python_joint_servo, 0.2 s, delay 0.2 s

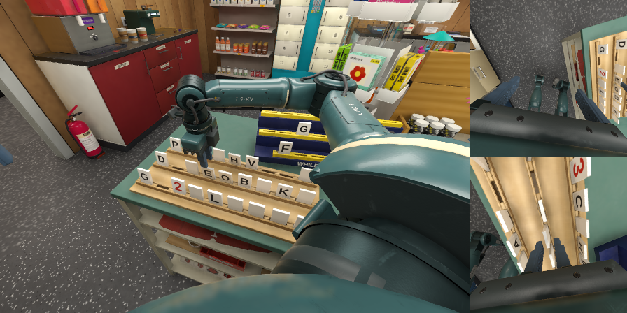R joints 87 57 -85 110 -96 95 25, 441 -268 107, 4 -9 -99, 47 -88 10, 22. L joints 124 28 -100 89 -60 97 -119, 448 106 307, 0 0 -100, 0 -100 0, 110. Torso joints 336. Base. Head -43 41. Camera 91 -57 472, 55 -51 -66, -68 -73 0
right.servo_j([1.512, 0.992, -1.491, 1.923, -1.680, 1.656, 0.436])
right.gripper.move(0.022)
left.servo_j([2.165, 0.485, -1.740, 1.554, -1.051, 1.695, -2.085])
left.gripper.move(0.110)
torso.move(0.336)
base.move(0.000, 0.000, 0.000)
head.move(-0.750, 0.722)

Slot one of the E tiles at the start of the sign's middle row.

right.servo_j([1.500, 0.996, -1.496, 1.927, -1.693, 1.643, 0.439])
